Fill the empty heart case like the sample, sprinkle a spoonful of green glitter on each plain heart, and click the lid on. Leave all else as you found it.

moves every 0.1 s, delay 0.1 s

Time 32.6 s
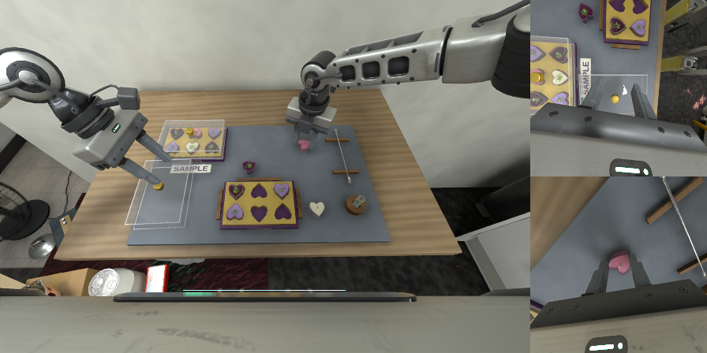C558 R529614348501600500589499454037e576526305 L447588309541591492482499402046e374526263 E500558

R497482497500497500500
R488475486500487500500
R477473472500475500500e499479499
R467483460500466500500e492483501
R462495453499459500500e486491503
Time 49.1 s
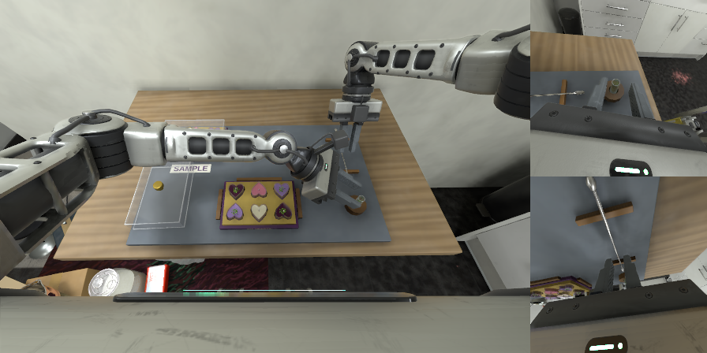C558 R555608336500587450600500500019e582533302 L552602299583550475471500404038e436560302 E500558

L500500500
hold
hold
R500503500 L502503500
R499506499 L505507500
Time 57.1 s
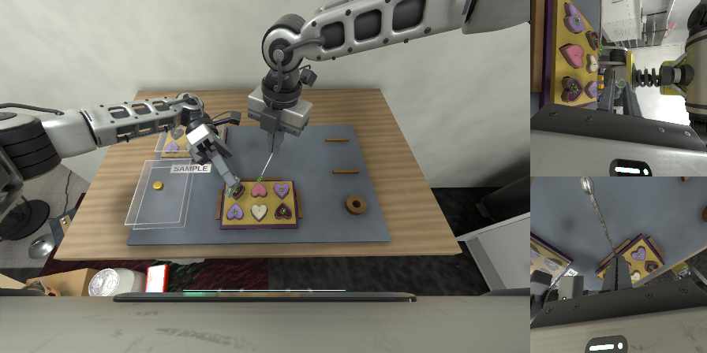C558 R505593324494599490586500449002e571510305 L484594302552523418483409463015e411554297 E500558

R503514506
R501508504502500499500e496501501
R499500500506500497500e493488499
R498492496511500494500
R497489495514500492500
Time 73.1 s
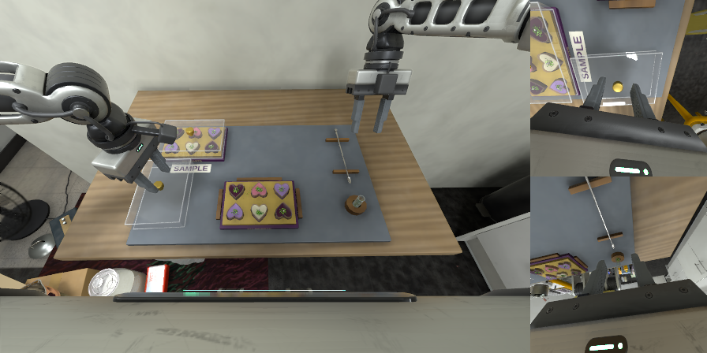C558 R560588334500586450600500500044e588519299 L439598309503600500474501403044e380517275 E500558

L493508500
hold
hold
hold
L500503501
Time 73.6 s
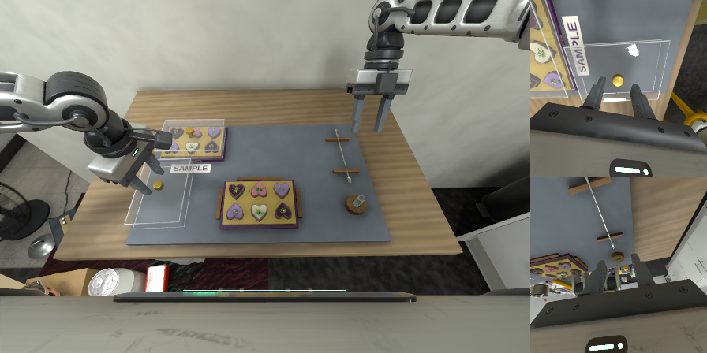C558 R560588334500586450600500500044e588519299 L436600309500600501474501403044e379520273 E500558

L500506501
L501510500499501501500
L501513500
L501512500
L500508500
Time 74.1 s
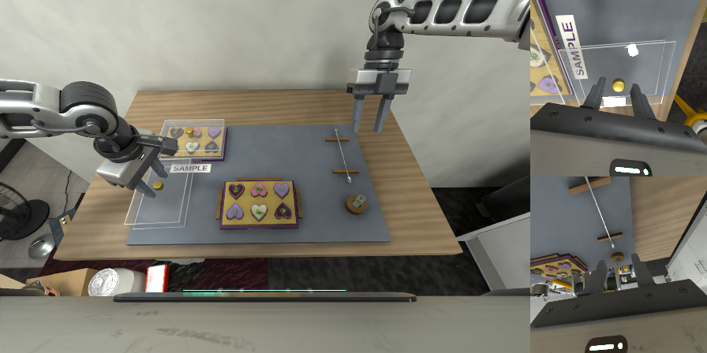C558 R560588334500586450600500500044e588519299 L437605309499600500473499404044e380521276 E500558

hold
L500501500500500500460
L500500500500500500460
L500500500500500500468
hold
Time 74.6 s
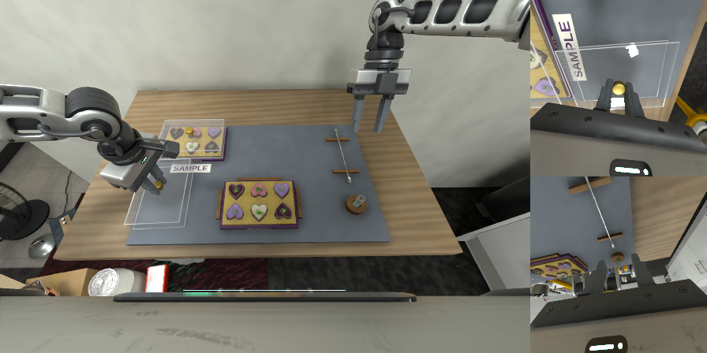C558 R560588334500586450600500500044e588519299 L437606309499600500473499404020e380522276 E500558

hold
hold
hold
hold
L500499500
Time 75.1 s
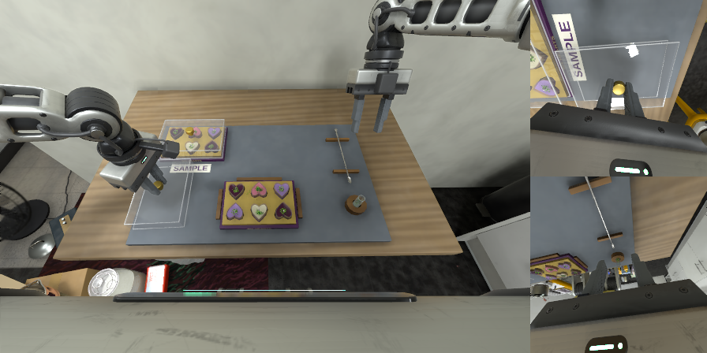C558 R560588334500586450600500500044e588519299 L437606309499600500473499404019e380522276 E500558

L501493500
L503484500500498500500
L512474499500491500500
L524470497500483500500
L536478496500474500500e518486524
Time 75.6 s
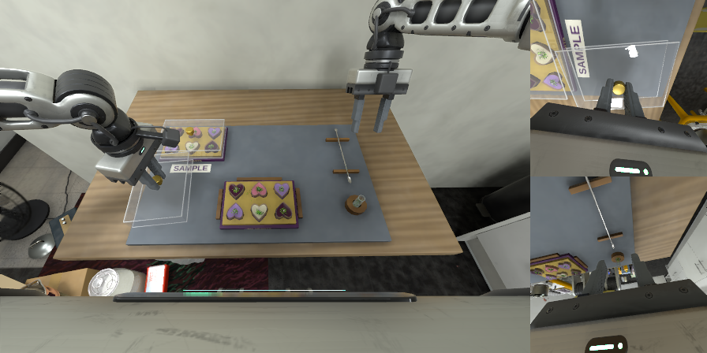C558 R560588334500586450600500500044e589519299 L440598309499600500483500402019e381520276 E500558

L544490495500467500500
L547498495500465500500
L548500495500464500500
L548500495500464500500
L548500494500464500500e542499530
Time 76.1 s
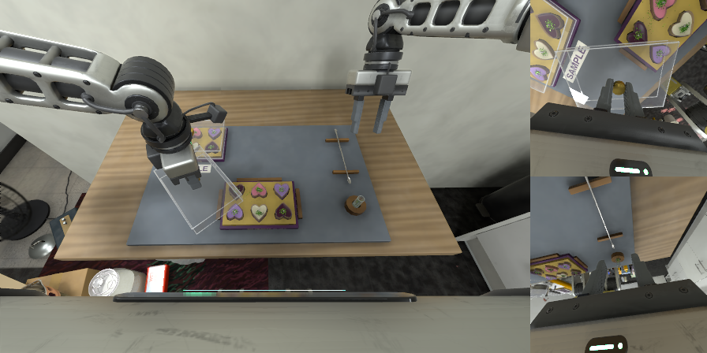C558 R560589334500586450600500500044e588519299 L465595306499600499543500410019e396517293 E500558

L547501494501464499500e544499526
L547500495501464499500
L546500495500465500500
L542501495500467500500
L529505497501477500500
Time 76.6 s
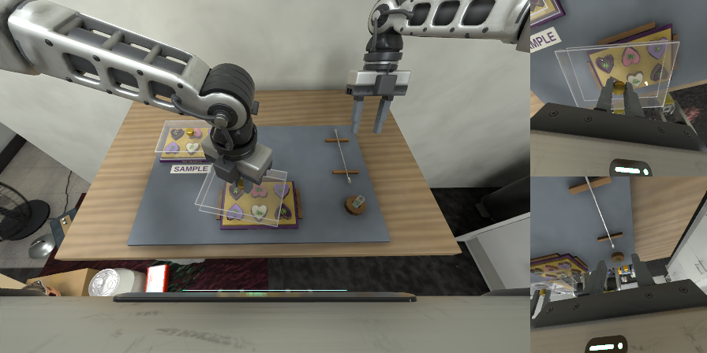C558 R560589334500586450600500500044e588519299 L490595302499600499589501455019e420518306 E500558

L514510499500489499500
L504508500500496499500
hold
hold
hold
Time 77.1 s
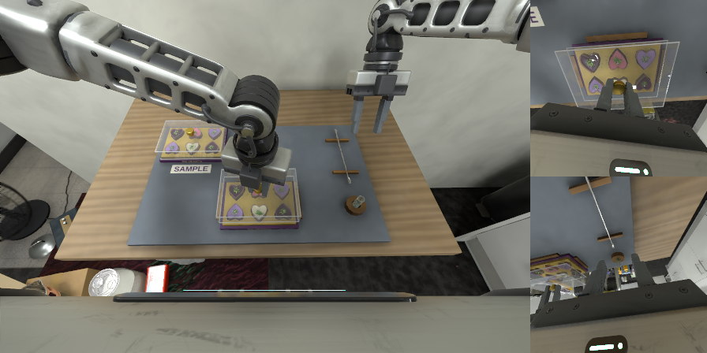C558 R560589334500586450600500500044e588519299 L496598302500600500595500470019e428520309 E500558

L500502500
L500506500
L500510499
L500512500
L500511500
